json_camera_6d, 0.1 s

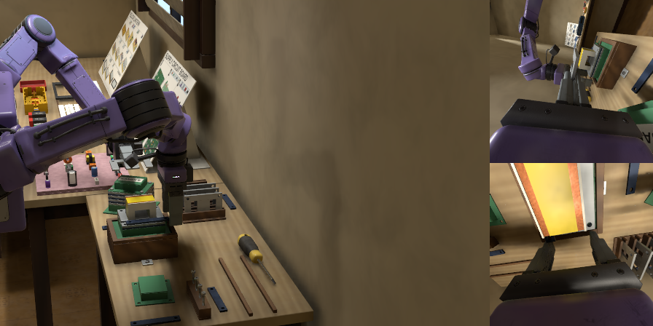R -166 115 1807, -2 94 34, -28 -33 90, 68. L -280 -4 1910, 28 34 -90, -1 94 35, 5. Base. Camera 1591, 2 -94 -35
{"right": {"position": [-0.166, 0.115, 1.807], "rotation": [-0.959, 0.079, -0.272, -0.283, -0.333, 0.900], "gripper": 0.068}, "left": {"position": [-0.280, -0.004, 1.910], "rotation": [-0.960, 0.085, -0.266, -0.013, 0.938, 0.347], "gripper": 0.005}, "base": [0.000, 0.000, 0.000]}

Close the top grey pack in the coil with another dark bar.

{"right": {"position": [-0.177, 0.115, 1.804], "rotation": [-0.959, 0.082, -0.271, -0.283, -0.335, 0.899], "gripper": 0.068}, "left": {"position": [-0.280, -0.005, 1.908], "rotation": [-0.960, 0.085, -0.266, -0.013, 0.938, 0.346], "gripper": 0.000}, "base": [0.000, 0.000, 0.000]}
